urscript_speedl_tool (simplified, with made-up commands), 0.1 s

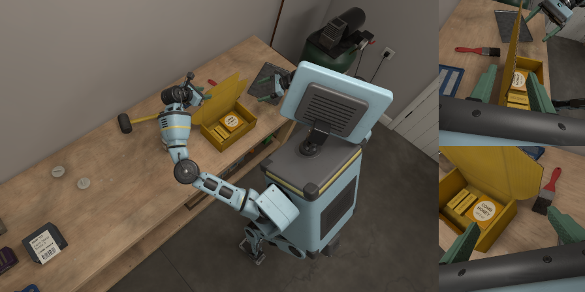R 298 1167 1016, -79 61 8, 5 -7 100, 102. L 13 1038 878, 63 53 56, 67 0 -75, 45. Base. Camera 2234, 6 86 50, 100 -7 0

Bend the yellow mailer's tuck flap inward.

right: speedl(in_tool([0.000, 0.000, 0.000, 0.00, 0.00, 0.00]), a=5)
right: rq_move(17)
left: speedl(in_tool([0.001, 0.003, 0.131, 0.06, -0.04, 0.07]), a=5)
left: rq_move(243)
set_base([0.000, 0.000, 0.00])
